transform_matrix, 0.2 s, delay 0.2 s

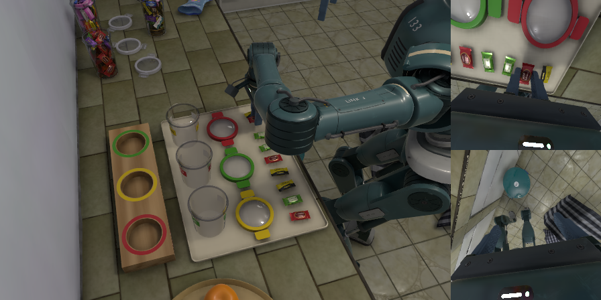R 371 -190 193, 0 0 -100, 0 -100 0, 110. L 415 219 46, 0 1 -100, 70 -72 -1, 22. Base. Camera 146 897 772, 31 -56 -77, -88 -48 0
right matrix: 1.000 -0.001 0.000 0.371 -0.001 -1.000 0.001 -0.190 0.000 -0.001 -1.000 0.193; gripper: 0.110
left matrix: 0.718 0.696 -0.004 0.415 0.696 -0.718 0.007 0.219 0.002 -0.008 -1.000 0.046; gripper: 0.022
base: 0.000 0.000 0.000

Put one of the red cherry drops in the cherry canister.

right matrix: 1.000 -0.001 0.000 0.371 -0.001 -1.000 0.000 -0.190 0.000 0.000 -1.000 0.194
left matrix: 0.724 0.690 -0.003 0.432 0.690 -0.724 0.004 0.288 0.000 -0.005 -1.000 0.104; gripper: 0.014
